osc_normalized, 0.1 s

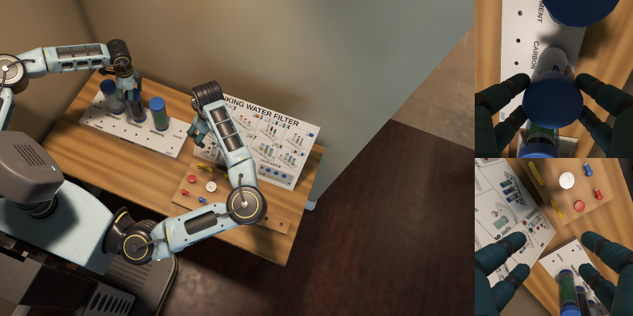R 461 -244 311, 0 0 -100, -85 52 -1, 51, tips 19 -34 131, 19 33 131, -19 34 131, -19 -33 131. L 561 101 194, 0 0 -100, 98 20 0, 42, tips 19 28 131, 19 -30 131, -19 -32 131, -19 31 131. Base. Camera -35 -456 1322, 41 9 -91, 36 -93 8

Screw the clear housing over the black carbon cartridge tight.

[0.000, 0.000, 0.000, 0.000, 0.000, 0.000, 0.08, 0.000, 0.000, 0.000, 0.000, 0.000, 0.000, 0.000, 0.000, 0.000, 0.000, 0.000, 0.000, -0.003, 0.004, 0.000, 0.000, 0.002, -0.303, 0.55, 0.000, -0.020, -0.006, 0.000, 0.030, -0.006, 0.000, 0.037, -0.006, 0.000, -0.031, -0.006, 0.000, 0.000, 0.000]
